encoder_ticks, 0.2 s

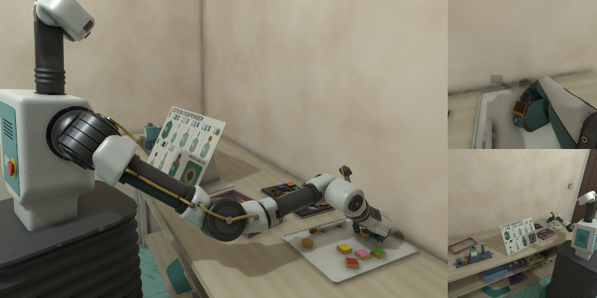R joints 48 33 55 27 -53 43, 667 -544 21, 42 33 -85, 63 -78 1, 22, tips 15 21 124, 15 73 125, 6 44 74, -10 40 66, -21 39 59. Torso joints 256. Base. Camera -221 -853 534, 67 68 -30, 72 -70 1
2593,2428,2674,2356,1449,2536,22,15,21,124,15,73,125,6,44,74,-10,40,66,-21,39,59,256,0,0,2048

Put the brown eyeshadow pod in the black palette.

2592,2427,2673,2355,1451,2536,22,15,21,124,15,72,125,6,44,73,-10,40,66,-21,39,59,256,0,0,2048
